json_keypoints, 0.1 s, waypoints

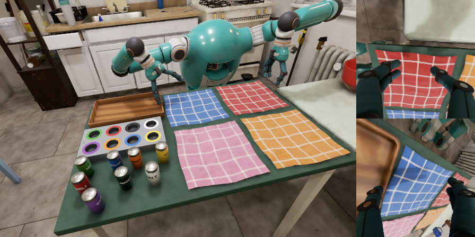R 389 -339 69, 3 49 -87, -46 78 42, 126, tips 0 -77 144, 12 74 147, -12 74 147. L 446 138 79, 0 0 -100, 100 1 0, 61, tips 0 40 145, 12 -39 147, -12 -39 147. Base. Camera 1133 -425 480, -78 12 -61, 20 98 -6
{"right": {"points": [385.4, -398.2, 173.9, 422.6, -396.6, 38.4, 355.7, -282.3, 100.2], "thumb": [0.0, -77.4, 144.5], "index": [11.5, 73.6, 146.7], "middle": [-11.5, 73.6, 146.7]}, "left": {"points": [445.9, 137.5, 198.7, 487.2, 137.9, 78.9, 405.8, 137.1, 78.5], "thumb": [0.0, 39.7, 145.2], "index": [11.5, -38.9, 146.5], "middle": [-11.5, -38.9, 146.5]}, "base": [0.0, 0.0, 0.000]}

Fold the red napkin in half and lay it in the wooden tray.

{"right": {"points": [394.4, -386.9, 169.9, 433.8, -379.1, 35.3, 360.1, -270.4, 99.3], "thumb": [0.0, -74.9, 145.6]}, "left": {"points": [446.0, 137.8, 198.9, 487.7, 138.2, 79.1, 405.5, 137.3, 78.7], "thumb": [0.0, 40.4, 145.4], "index": [11.5, -39.4, 146.5], "middle": [-11.5, -39.4, 146.5]}, "base": [0.1, 0.1, 0.000]}
